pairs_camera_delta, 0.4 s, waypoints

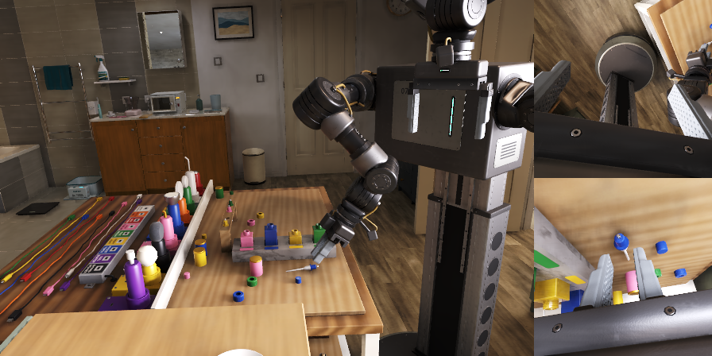R 136 209 1046, -55 80 23, 4 30 -95, 24. L 331 -92 721, 5 95 30, -72 -17 67, 110. Base. Camera 580, -5 -95 -30

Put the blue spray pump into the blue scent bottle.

R: position x=+2 y=+27 z=+9 rotation rx=+0.3 ry=-0.1 rz=+0.0 | L: position x=+0 y=+0 z=+0 | base forward=+0 left=+0 turn_left=+0.0
